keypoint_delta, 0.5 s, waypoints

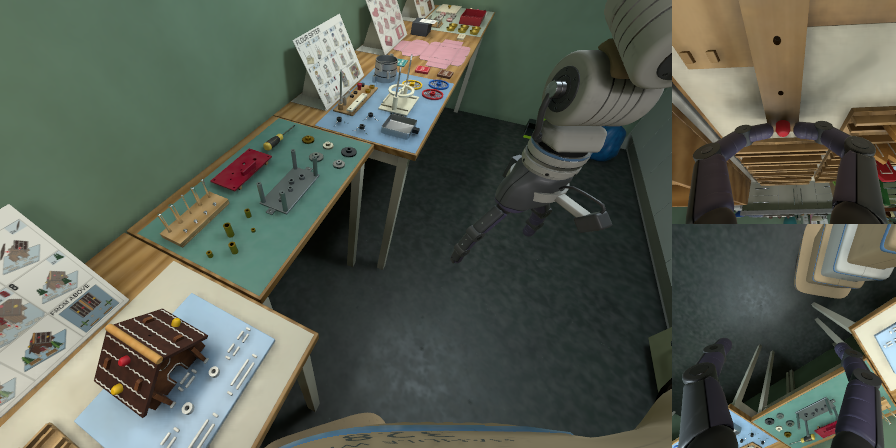R 247 362 278, 0 100 0, -93 0 -37, 123, tips 0 -70 146, 0 70 147. L -640 655 -127, 35 92 -17, 46 0 89, 20, tips 0 18 130, 0 -19 131. Base. Camera 674, 0 76 66, 100 0 0

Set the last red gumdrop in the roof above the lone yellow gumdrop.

R500500500496500498504500501t500500500 L500500500496500492504500508t500497500i500505500 B500500500
